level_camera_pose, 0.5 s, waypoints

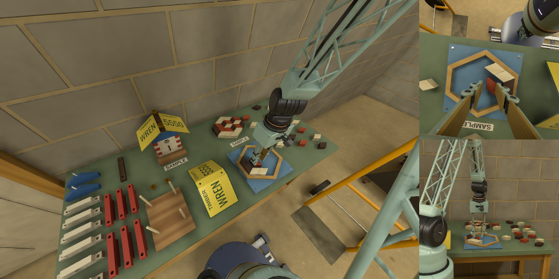R 247 603 379, 0 100 0, -88 0 -48, 40. Base. Camera 672, 0 77 64, 100 0 0
R562651345500600500412500452040 B500500500

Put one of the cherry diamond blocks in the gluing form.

R564653345500600500412500452040
